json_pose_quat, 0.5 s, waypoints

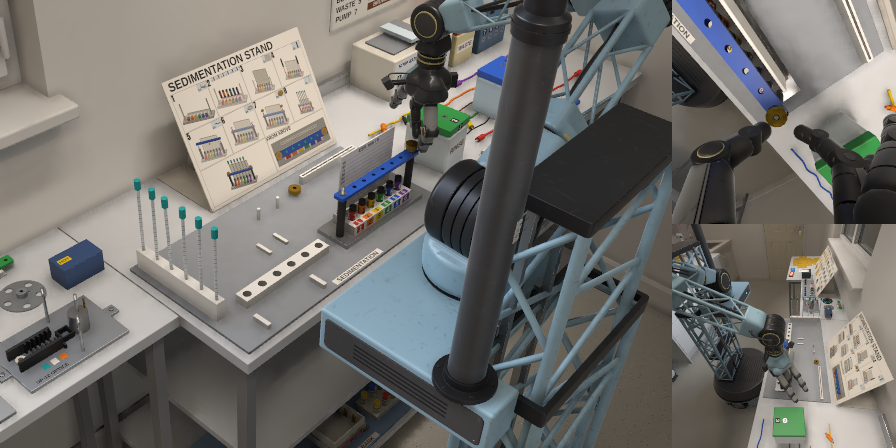R 480 -460 941, 0 1 -100, 79 -62 0, 30, tips 0 -29 176, 30 124 157, 0 24 177, -30 122 160. Camera -420 969 1952, 49 -63 -60, -76 -65 6
{"arm": {"position": [0.480, -0.460, 0.941], "rotation": [0.003, -0.900, -0.436, -0.002], "gripper": 0.030, "thumb": [0.000, -0.029, 0.176], "index": [0.030, 0.124, 0.157], "middle": [0.000, 0.024, 0.177], "ring": [-0.030, 0.122, 0.160]}}

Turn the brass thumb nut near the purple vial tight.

{"arm": {"position": [0.500, -0.439, 0.941], "rotation": [0.002, -0.900, -0.436, -0.002], "gripper": 0.032, "thumb": [0.000, -0.028, 0.175], "middle": [0.000, 0.026, 0.178], "ring": [-0.030, 0.126, 0.156]}}
